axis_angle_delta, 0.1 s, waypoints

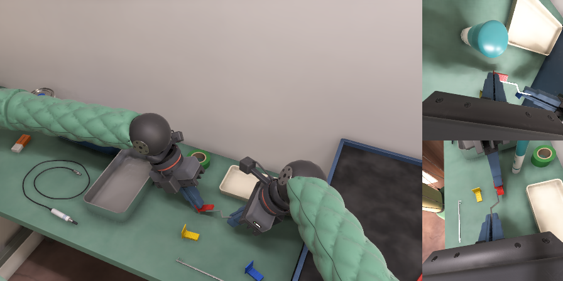R 566 -452 865, 3 59 -81, 100 -4 1, 2. L 600 -349 840, 4 -47 -88, -3 -88 47, 1. Camera 11 -606 1619, 69 26 -68, 36 -93 1

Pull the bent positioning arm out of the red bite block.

right position: -0.4 0.0 -0.1; rotation: -0.84 0.02 0.55 0.1; gripper: 0.0
left position: 0.0 0.1 -0.1; rotation: 0.99 -0.15 0.05 0.3; gripper: 0.0
